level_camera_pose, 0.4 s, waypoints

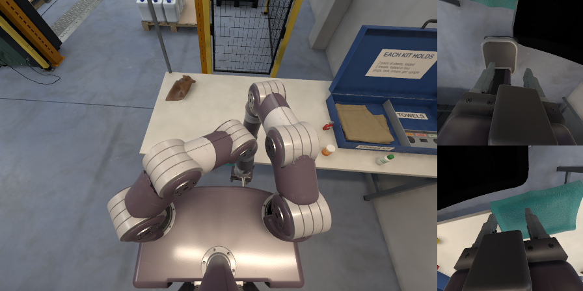R 125 865 381, 0 100 0, -99 0 15, 63. L 104 864 257, 1 100 1, 99 -1 -15, 64. Base. Head 0 62. Camera 1751, 0 88 47, 100 0 0
R531716345500600500401500515063 L526716314501600501599499485064 B500500500 E500500

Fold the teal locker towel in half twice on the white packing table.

B581521539
